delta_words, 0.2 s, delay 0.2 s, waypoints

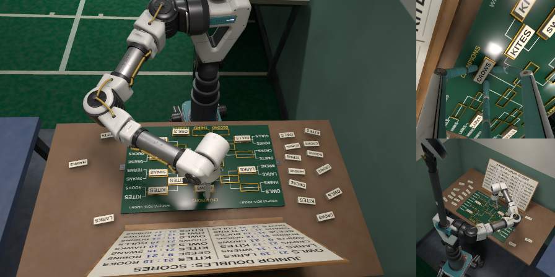R 57 913 319, -1 100 -1, -7 1 100, 39, tips 0 -29 199, 20 14 199, -20 14 199. Base. Camera 1743, 7 87 50, 100 -8 0

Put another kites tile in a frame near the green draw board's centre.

R right 0 tipaway 0 open 8t500499500i507501501m496501500 B500500500
